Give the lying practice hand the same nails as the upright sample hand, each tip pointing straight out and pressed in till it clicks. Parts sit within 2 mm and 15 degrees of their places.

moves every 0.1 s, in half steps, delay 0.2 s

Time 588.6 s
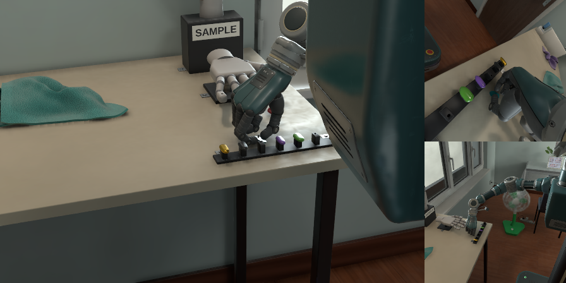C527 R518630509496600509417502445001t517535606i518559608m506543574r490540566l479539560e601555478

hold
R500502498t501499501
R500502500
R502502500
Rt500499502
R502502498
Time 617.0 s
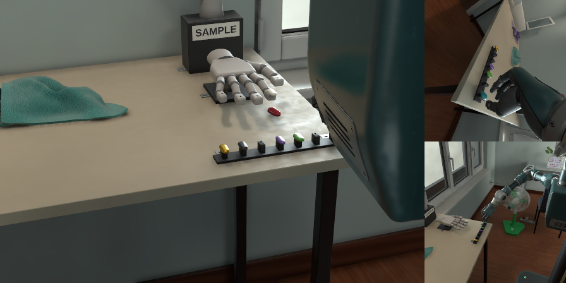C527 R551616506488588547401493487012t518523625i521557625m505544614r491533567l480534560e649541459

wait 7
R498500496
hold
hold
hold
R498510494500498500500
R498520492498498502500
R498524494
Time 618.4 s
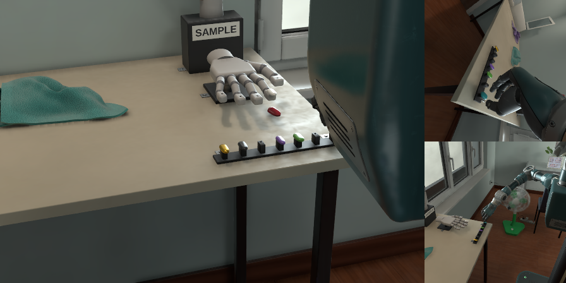C527 R551616506488588547401493487013t518524625i521558626m505546618r491533567l480534560e649541459

R498520496
R496512496
R498506496
hold
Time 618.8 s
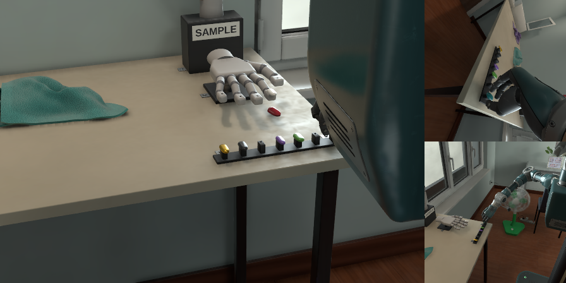C527 R551621505487588546401492487013t518524625i521558626m505546618r491533567l480534560e648544460

hold
R498500498
hold
hold
hold
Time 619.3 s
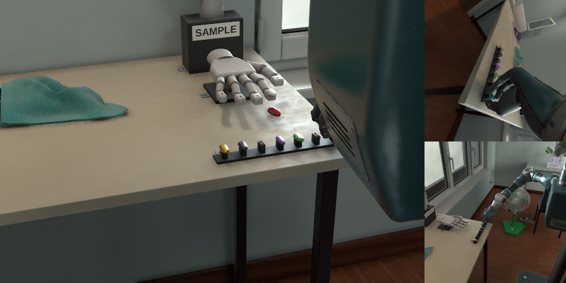C527 R551622505487588546401492487013t518524625i521558626m505546618r491533567l480534560e648544460

hold
R498498498
hold
hold
hold
Rt500504500i500496500
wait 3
Rt500502500i499498499
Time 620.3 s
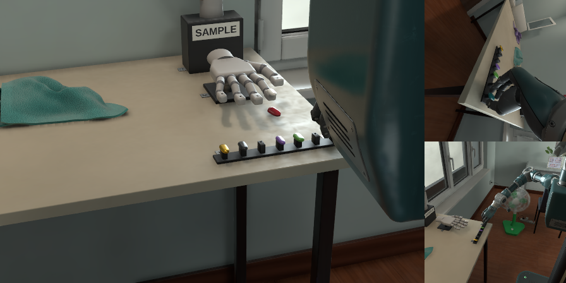C527 R551622505487588546401492487009t518527625i521556626m505546618r491533567l480534560e648544460

Rt500503499i499497498
Rt500504499
Rt499505499i499497498
Rt500505498
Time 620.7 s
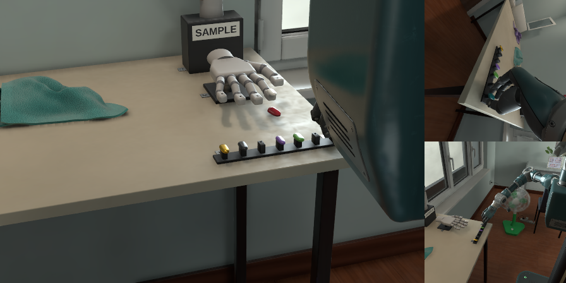C527 R551622505487588546401492487008t518528625i521555625m505546618r491533567l480534560e648544460

Rt500505499i500497499
hold
hold
R498498496
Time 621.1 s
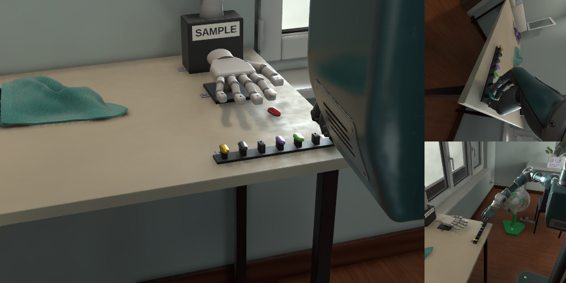C527 R551622505487588546401492487007t517529624i520555625m505546618r491533567l480534560e648544460

R498494496
R498490496
R498486496
R498480496
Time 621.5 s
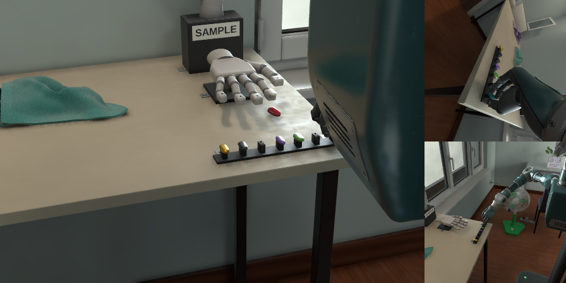C527 R551621505487588546401492487007t517529624i521555625m505546618r491533567l480534560e648544460

R496474498
R486460505496498496500
R471450516490496495500
R447452531486494493500
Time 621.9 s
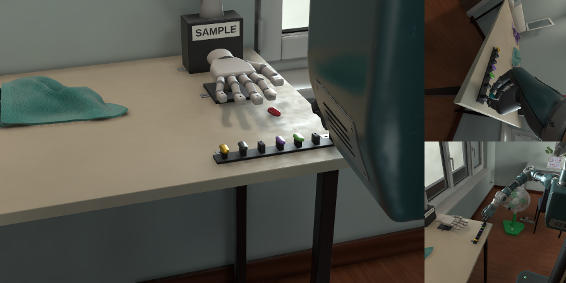C527 R551617505487588546401492487007t517529624i521555625m505546618r491533567l480534560e649542459

R428460540484494491500
R420468542484494491500
R422476542484494491500
R428486538484494493500
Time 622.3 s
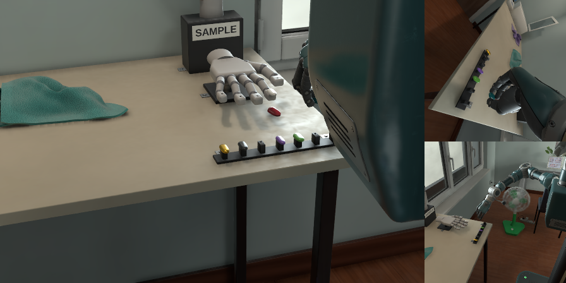C527 R541608511490592537401496484007t517529624i521555625m505546618r491533567l480534560e638535468

R436494533486496495500
R445500527490496495500e429510522
R455500522492498496500
R469504516494498496500
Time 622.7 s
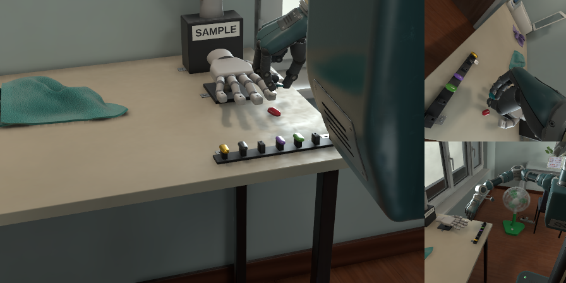C527 R526605519494597524402499479007t517529624i521555625m505546618r491533567l480534560e620538476

R480508509496498498500
R490506503
hold
hold
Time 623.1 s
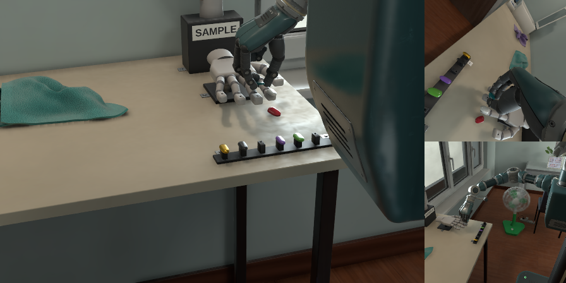C527 R519605523496598519403500478007t517529624i521555625m505546618r491533567l480534560e609540479

hold
hold
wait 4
R498508500506504502500
R498514498514508505500
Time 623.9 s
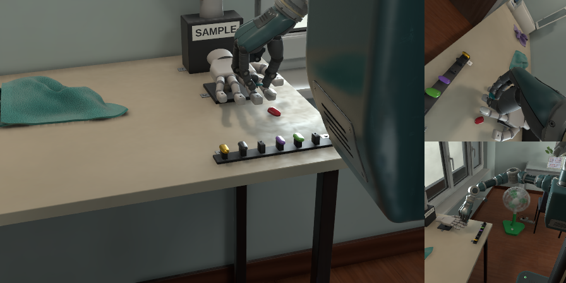C527 R518606524496598519403500477007t517529624i521555625m505546618r491533567l480534560e609540479

R500516496516508507500
R502512494512508509500
R498508496500506504500
R498504498490502499500
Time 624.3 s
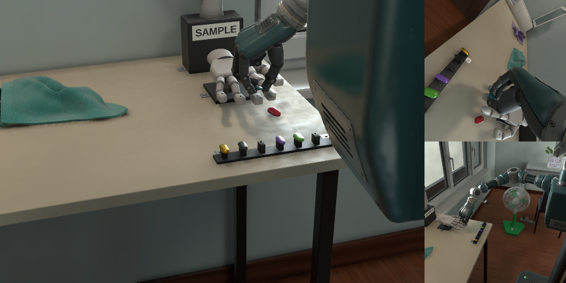C527 R518608524494596527402499482007t517529624i521555625m505546618r491533567l480534560e612540478

R496502498488500497500
R500502498490500497500
R500502496t501499500i500499500
Ri501498501
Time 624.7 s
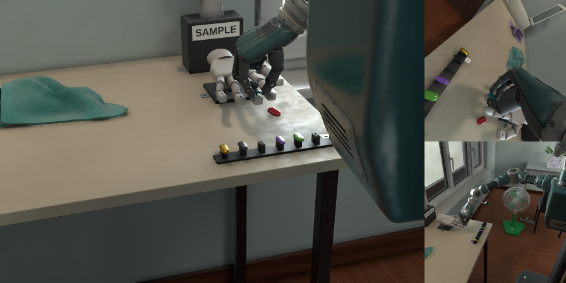C527 R518610524493597523401497484007t517529624i521555625m505546618r491533567l480534560e611542478

Rt502499501i501497501m499500501
R498502498t502500500i501496500m499501502
Rt502501500i500496499m499501503
Ri500501499m499503504
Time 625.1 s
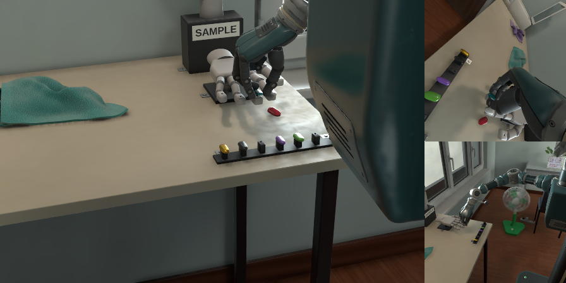C527 R518610524494598521401497484008t517528624i521555626m505546617r491533567l480534560e611542478

Rt499501500i498509501m500505504
R498502496502500496500t498501500i497512501m501508504
R498504496504498494500t498502500i499504500m502509503
R496508494504498492500t499501500i500495499m503509502
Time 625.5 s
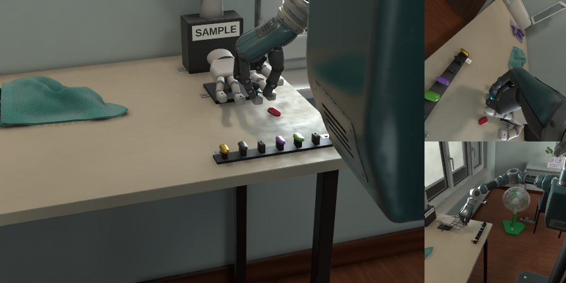C527 R518610524494598521401497484008t519527625i522555626m504544618r491533567l480534560e611542478

R498510494502498492500i501490498m502507502e486492503
R498510494504498494500t501500500i501494499m500504502
R500510496506498498500m498500504
R502512496t501501499i500497499m498497504
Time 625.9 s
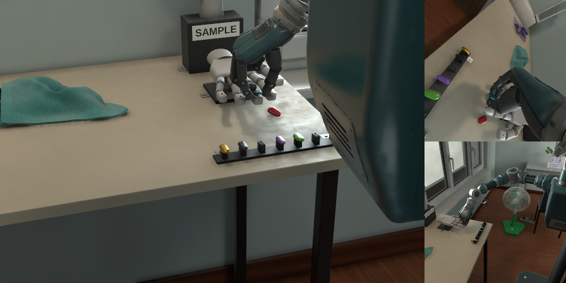C527 R518610524499597523401503483010t517528625i521557626m506549617r491533567l480534560e609540479

R502514496498500500500i500497499m499494502
R502518496t501502498i500499499m499495502
R504520494t500504498i500501500m500499502
R504522492t498506498i499502501m499505504
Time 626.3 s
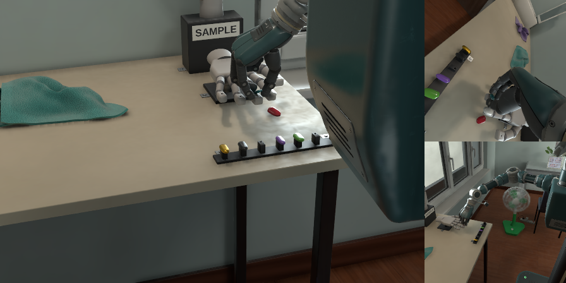C527 R517611524498596526402503483007t518527625i521553625m504544618r491533567l480534560e608539479

R504522492t497507499i499502501m500511504
R503524490t495508500i499501501m501515505
R501526490t495511499m502516505
hold
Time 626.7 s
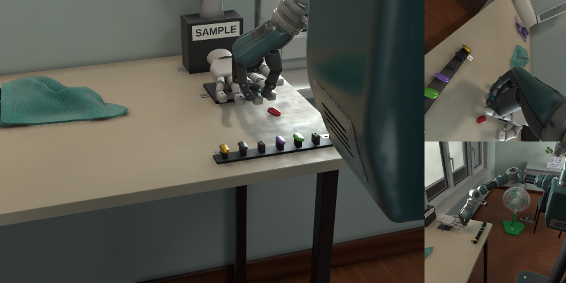C527 R518611524498596526402503483006t519528624i521556626m505542616r491533567l480534560e608540479

Rt503498500i501497498m499499504
Rt505495501i501494497m499494502
Rt508494500m500491501
Rt508498499m500496503
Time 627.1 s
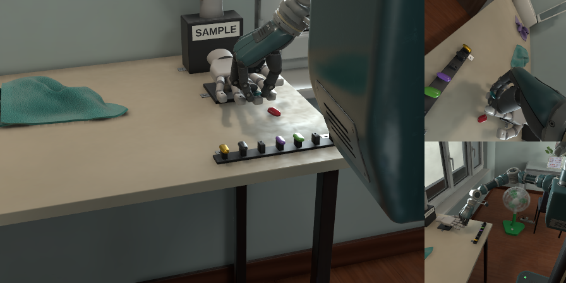C527 R518611524498596526401503483007t515530624i520557626m505547615r491533567l480534560e608540479

R506520492498500498500t507503499m499503507
Rt506507499m499516511
R506518492
hold
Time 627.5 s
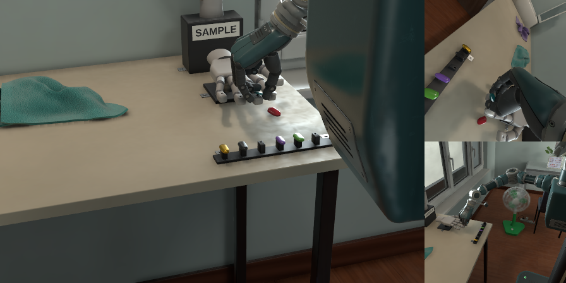C527 R517612524499596526402503482006t521523624i521553624m504535613r491533567l480534560e608540479

Rt496507499m499516507
Rt493506499m499517507
R501520488t492506499m499518508
Rm499522513
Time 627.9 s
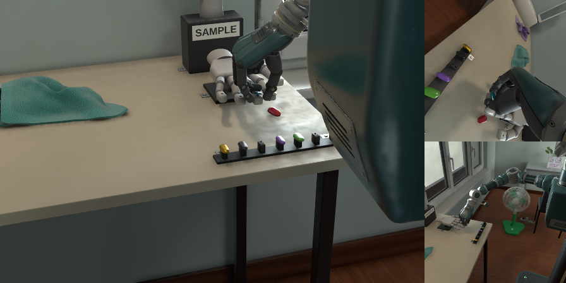C527 R518612524499596526402503483006t522526624i522556625m505539613r491533567l480534560e608540479

R501518486m499521512
Rt498506498i499494498m499519511
R499520484t497505498i500495498m499517511
R501522488t501506499m499510508
